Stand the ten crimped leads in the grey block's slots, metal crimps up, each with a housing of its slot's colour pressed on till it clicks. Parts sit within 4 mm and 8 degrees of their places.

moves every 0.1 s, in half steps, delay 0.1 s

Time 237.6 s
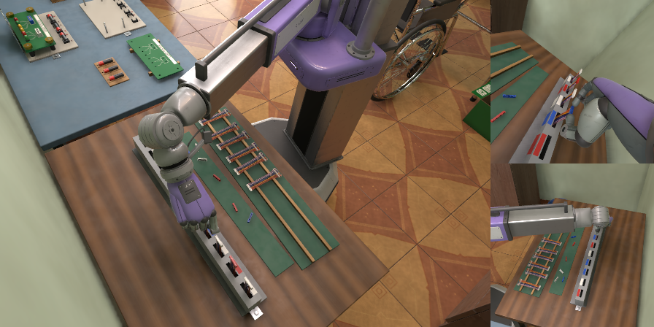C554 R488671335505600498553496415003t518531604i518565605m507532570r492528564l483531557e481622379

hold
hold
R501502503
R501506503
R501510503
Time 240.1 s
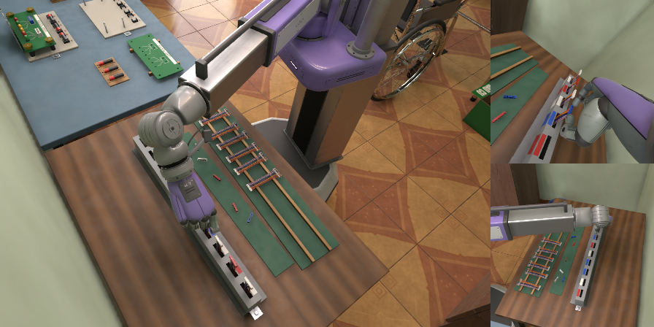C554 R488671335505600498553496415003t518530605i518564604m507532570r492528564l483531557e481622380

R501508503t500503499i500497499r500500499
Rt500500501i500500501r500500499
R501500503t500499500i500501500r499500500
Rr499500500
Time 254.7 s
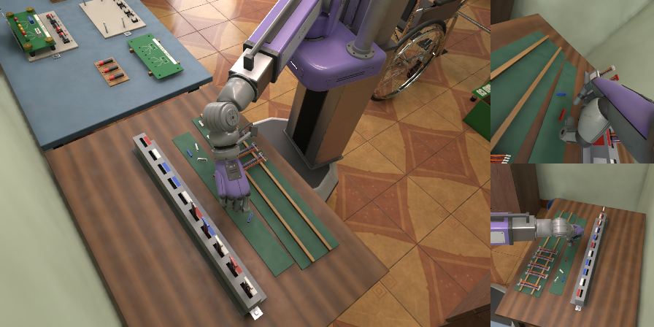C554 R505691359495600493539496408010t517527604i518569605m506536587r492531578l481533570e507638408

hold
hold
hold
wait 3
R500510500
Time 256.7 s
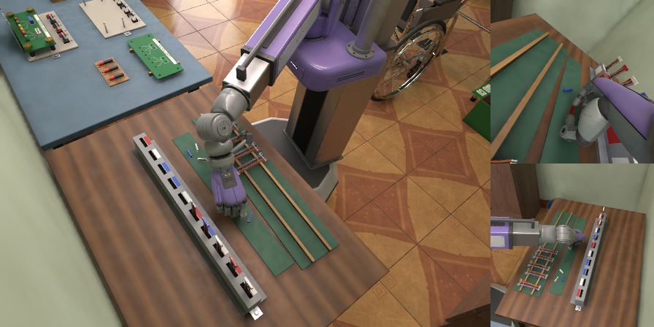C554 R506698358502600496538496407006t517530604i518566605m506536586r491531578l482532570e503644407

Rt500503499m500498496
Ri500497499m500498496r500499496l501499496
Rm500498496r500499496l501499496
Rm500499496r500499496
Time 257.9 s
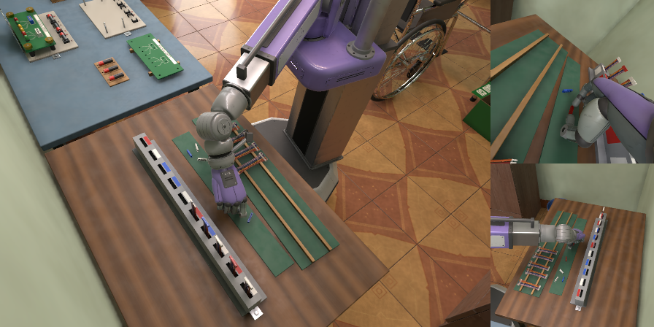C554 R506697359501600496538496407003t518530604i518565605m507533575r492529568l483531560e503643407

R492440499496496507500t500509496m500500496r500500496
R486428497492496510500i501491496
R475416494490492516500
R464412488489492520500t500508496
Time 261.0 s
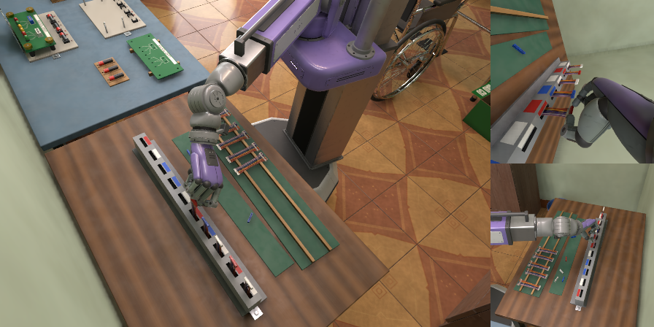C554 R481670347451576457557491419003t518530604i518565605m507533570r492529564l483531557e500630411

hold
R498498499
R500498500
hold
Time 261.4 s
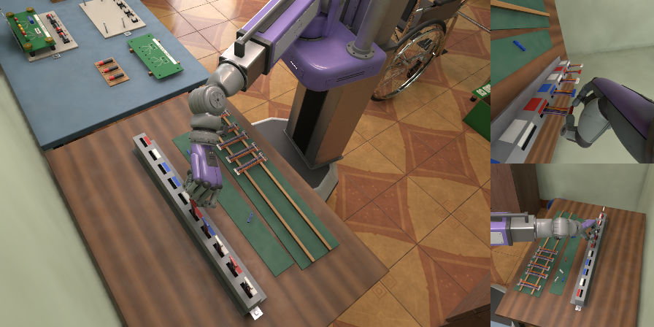C554 R480671347450575456558491419003t518530604i518565605m507533570r492529564l483531557e500631411

R502498501
hold
R499498502
hold
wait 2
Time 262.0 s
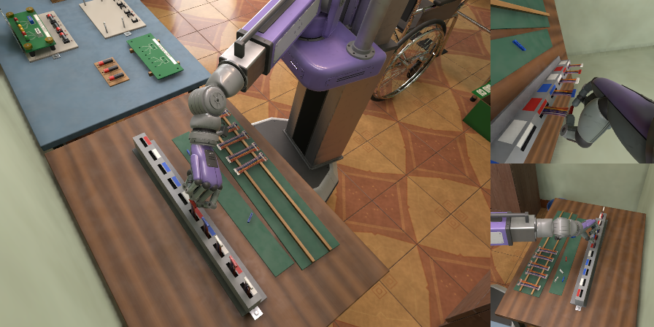C554 R480671346450575456558491419003t518530604i518565605m507533570r492529564l483531557e500631411

hold
R500498500
hold
R503498499
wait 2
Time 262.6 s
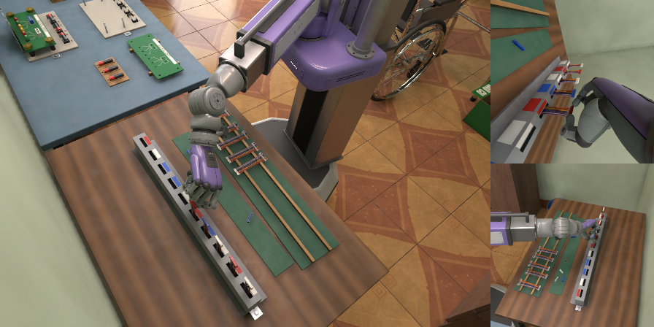C554 R480671346450575456558491419003t518530604i518565605m507533570r492529564l483531557e500631411

hold
R499496502503500497500
R497496503507500492500
R495496503509500486500t499505497
R495498503510500484500
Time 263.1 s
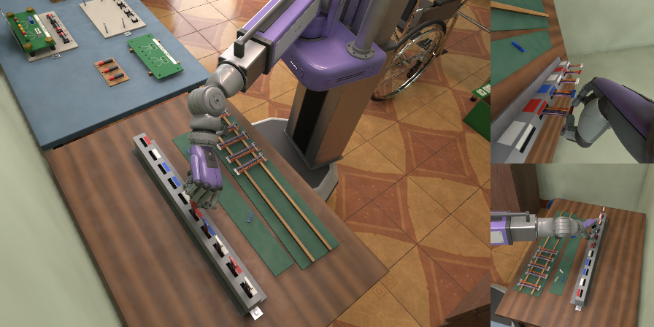C554 R481671346452577458557491419003t518530604i518565605m507533570r492529564l483531557e500630410

R497498501512500483500
R497498501515500482500
R496496501515500480500
R496496501515500480500
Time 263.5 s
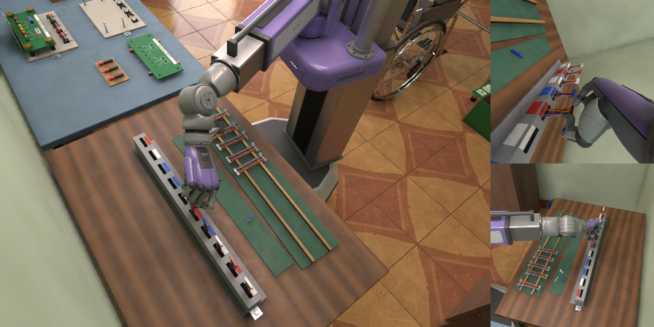C554 R480671346461585464556491418003t517530604i518565605m507533570r492529564l483531557e495628407

R496496499515500480500
R498498499515500480500
R498498499516500478500
R496496499516500476500
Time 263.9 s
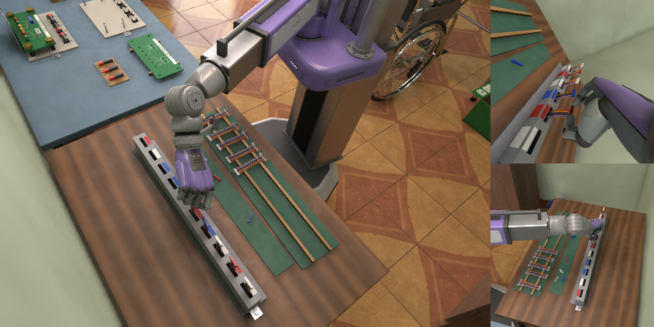C554 R480671346473592473555492417003t517530604i518565605m507533570r492529564l483531557e489625402

R496496499516500476500
R496498501516500476500
R497498501516500476500
R496498501516500478500
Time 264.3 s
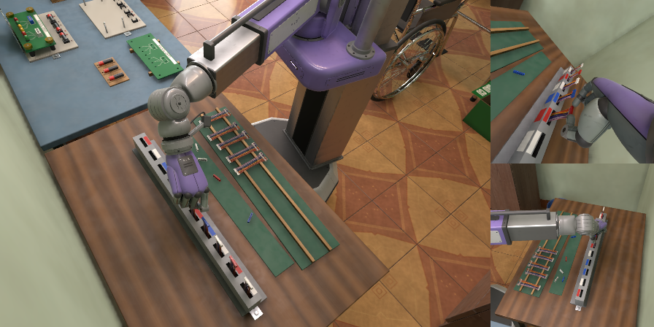C554 R480671346486597483554493416003t517530604i518565605m507533570r492529564l483531557e482623396

R498498499516500478500
R498498499515500482500
R500498500508500488500
R499498502504500495500
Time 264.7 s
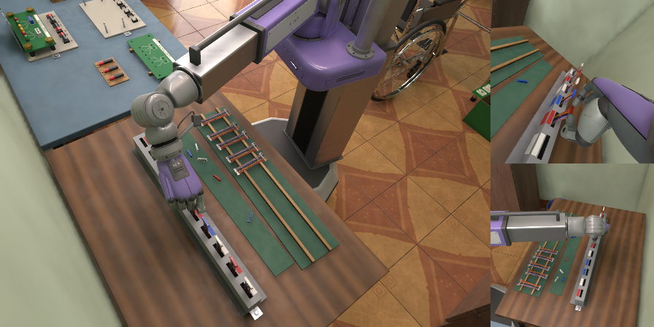C554 R480671346502600494553494415003t517530604i518565605m507533570r492529564l483531557e476622391

hold
hold
hold
R501502503
R501506503
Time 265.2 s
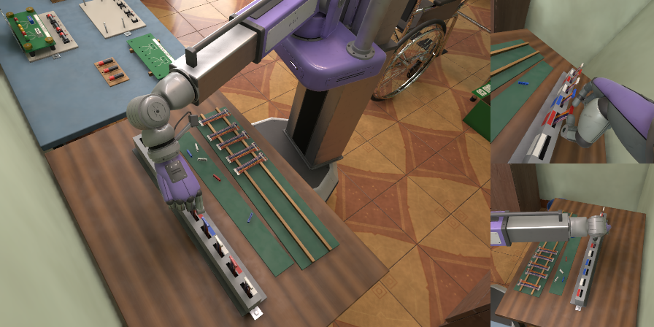C554 R480671346504600496553494415003t517530604i518565605m507533570r492529564l483531557e475623390

R501510503
R501512503t500505498i502492496
R501516503
R499518502t500506498i502491495
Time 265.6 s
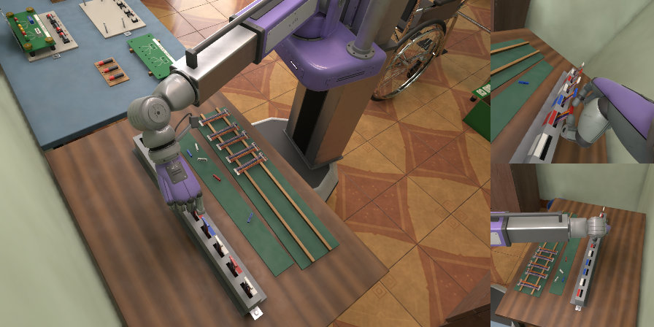C554 R480673346504600496553494415003t517531604i518565605m507533570r492529564l483531557e475624390

R499518502t500509497i501490496
Rt500512495i501488495
R497508501t501515493i502486495
R497500501t502516492i503485494
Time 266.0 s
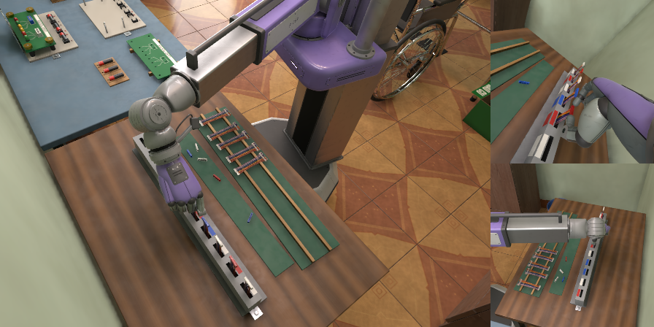C554 R480673346505600496553494415004t517530605i518564603m507533570r492529564l483531557e475625390

R497494501
R499488504
R499480504t501514493i500487493
R501474504t501512494i500489494
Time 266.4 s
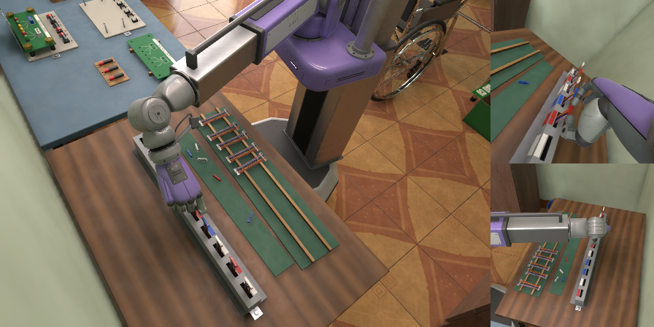C554 R480672346504600496553494415003t517530605i521564605m507533570r492529564l483531557e475624390

R501480503t501510495i501490495
Rt501508496i501492496
Rt501507496i501493496
Rt500506497i501494497
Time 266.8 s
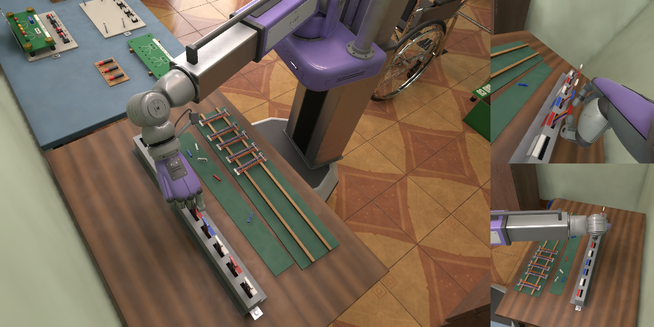C554 R480669346504600496553494415003t517530605i518564605m507533570r492529564l483531557e475621390

Rt500505497
R499502502
R497510501t500504498
R497516501i501495497m500500501
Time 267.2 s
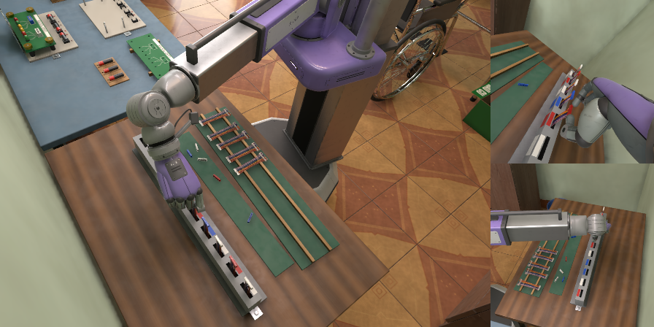C554 R480669346504600496553494415003t518530605i518564605m507533570r492529564l483531557e475621390

R499514502r500500499
R501508503t500502499i500497499l500500501
Rt501500500i500500501m500500499r499500500l499500500
Rt500499500i500501500m500500499r499500500l501500500
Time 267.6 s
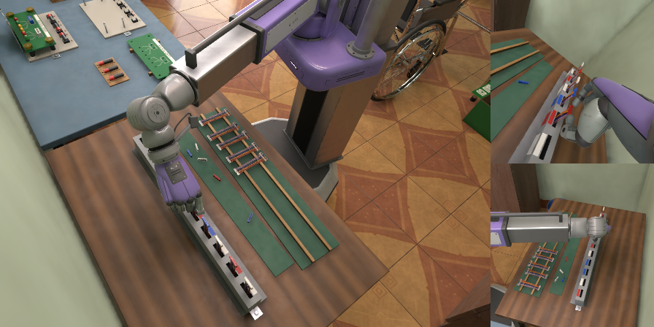C554 R480672346504600496553494415003t517530605i518564604m507533570r492529564l483531557e475623390

Rr500500499l501500500
Rt500498500i500502500r501500500l501500500
Rt500498500i500503501m500501508r500501505l500501504
Rm500501511r499501506l500500505
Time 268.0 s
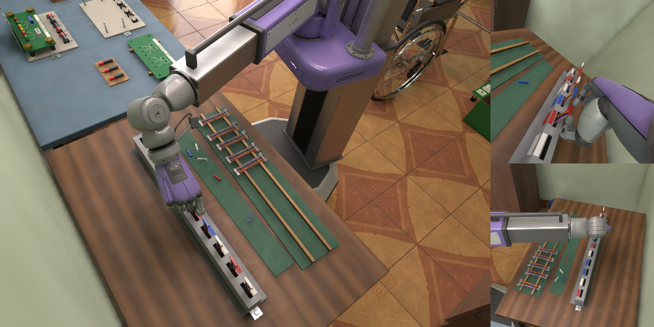C554 R480672346504600496553494415005t518529605i518565605m507533570r492529564l482531557e475624390

Rt500499499m500502511l500501509
Rm499503508r500500506l500500505
Rm499502506r500500505
Rm500502504r500501504l500501502
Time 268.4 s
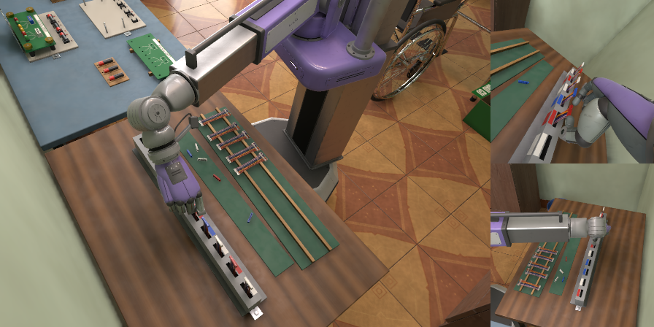C554 R480672346504600496553494415009t518527604i518568606m507535582r492530572l482531564e475624390

Rr500502504l500501506
hold
R499496502m500500501
R499488502
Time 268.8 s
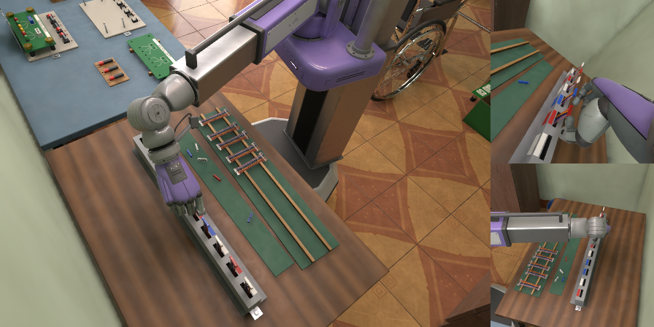C554 R480672346504600496553494415010t518527604i518568606m507536586r492531578l482532569e475624390

R501478503
R504468506
R506466506
R504474506
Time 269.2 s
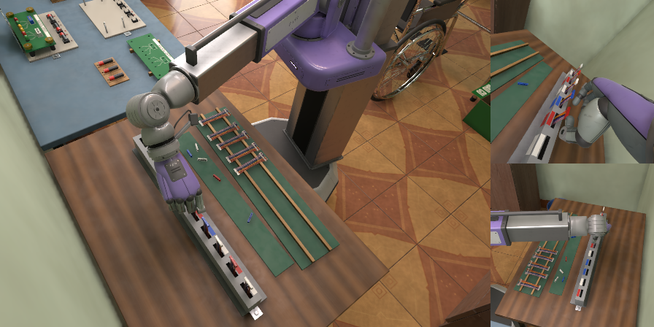C554 R480669346504600496553494415009t518527604i518568606m507536587r492532578l482532570e475621390

R503486503
hold
hold
hold
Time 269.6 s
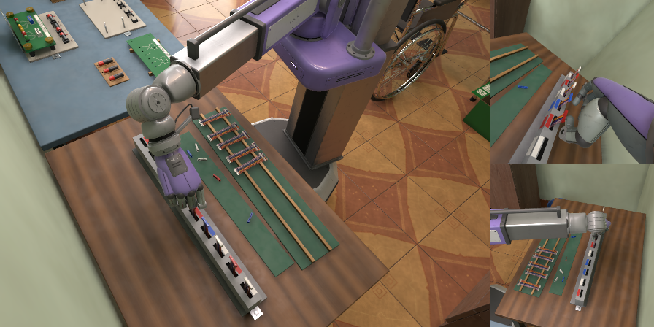C554 R481666346504600496553494415009t518527604i518568606m507536587r492532578l482532570e475618391

B500497500
B502489500
B504477500
B507465500
B509454500
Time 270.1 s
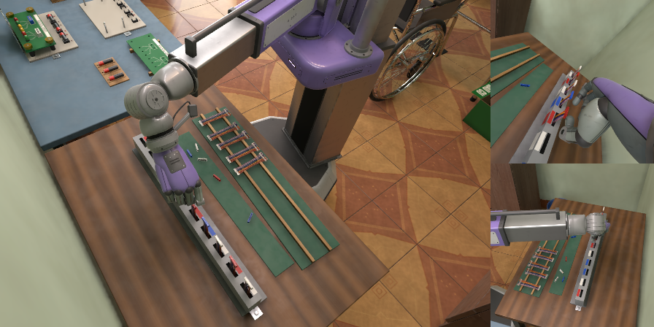C554 R478666350504600496553495415009t518527604i518568606m507536587r492532578l482532570e473618394

B510445500
B511438500
B512435500
B513433500
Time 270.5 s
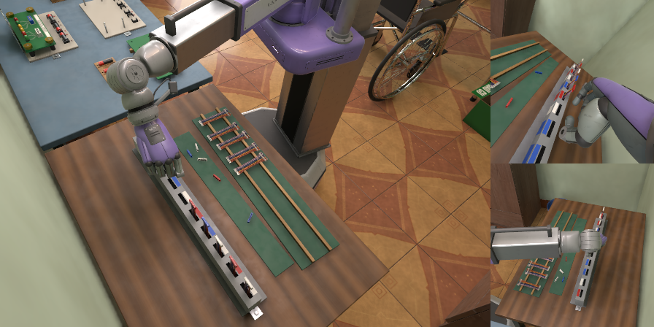C554 R465666368504600496553494415009t518527604i518568606m507536587r492532578l482532570e460618412

B512435500
B512439500
B510445500
B509453500
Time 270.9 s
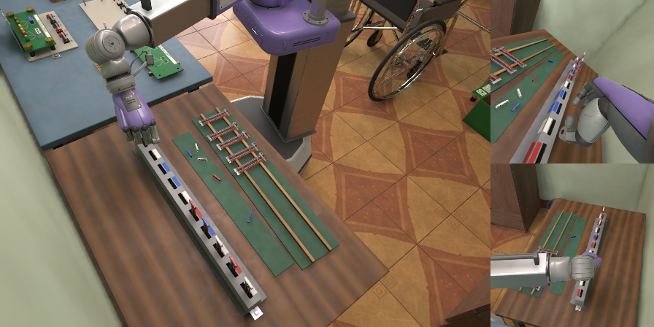C554 R449666391504600496553494415009t518527604i518568606m507536587r492532578l482532570e443618434

B507463500
B505475500
B502488500
hold
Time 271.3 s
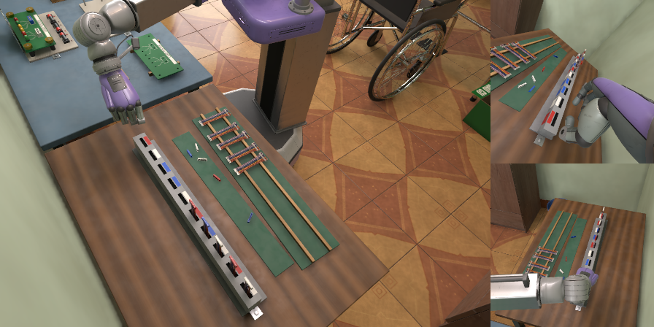C554 R439666404504600496553494415009t518527604i518568606m507536587r492532578l482532570e434618448

hold
R519494506503500497500t500502500i500497499 B500500500
R539490511504500493500m500500499r500499499l500501500
R564494511508500490500i500498499m500499497r500499497l501500498
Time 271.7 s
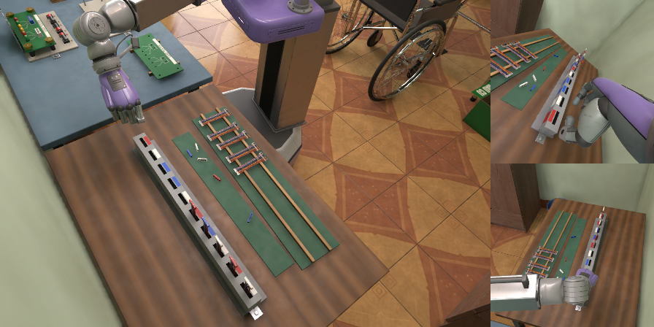C554 R439666404505600497553495415009t518528604i518567605m507536587r492532578l482532570e434618448

R580504506510498489500t500502500m499500500r499500500l500500501
R595514500511498487500t500501500i500498500m499500500r500500499l501500500
R608522498511498487500i500500501m500501502r500500501l500501501
R615530496510500489500
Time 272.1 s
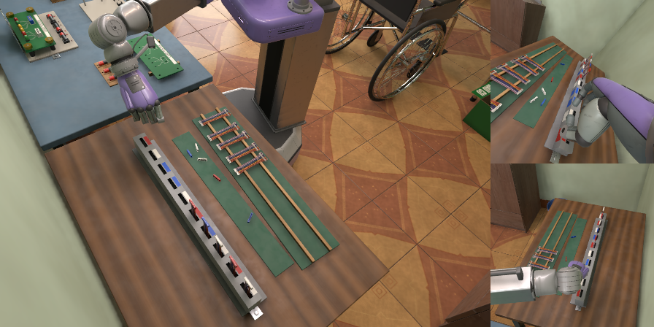C554 R454667405512599503553496415005t518530604i518565605m506536586r491531578l482532570e443619447

R614534494510500489500i500501500
R613536491508498488500
R611538491508498488500
R609540490508498488500
